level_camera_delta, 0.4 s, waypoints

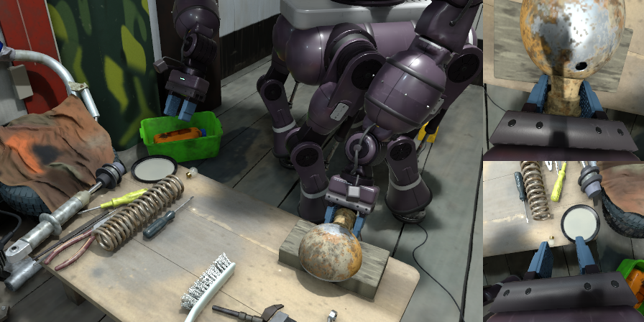R -166 498 981, -34 82 -46, -81 -1 59, 40. L 211 611 672, -24 89 -38, -86 -1 51, 49. Camera 662, 0 55 84, 100 0 0

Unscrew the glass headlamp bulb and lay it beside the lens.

R500500500 L501503500502500501518
